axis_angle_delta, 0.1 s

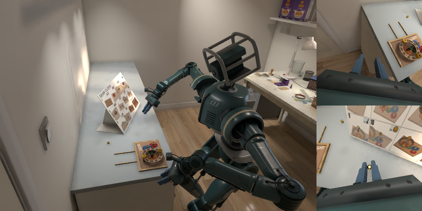R 406 -364 79, 62 19 -77, 30 -95 0, 13. L 428 269 115, 58 -34 -74, -51 -86 0, 32. Base. Camera 595 893 836, -19 -85 -49, -98 21 2

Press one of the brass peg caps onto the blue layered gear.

right position: 0.6 5.2 0.1; rotation: 0.07 -0.07 1.00 5.1; gripper: 0.0
left position: 0.0 0.0 0.0
base: 0.0 0.0 0.0
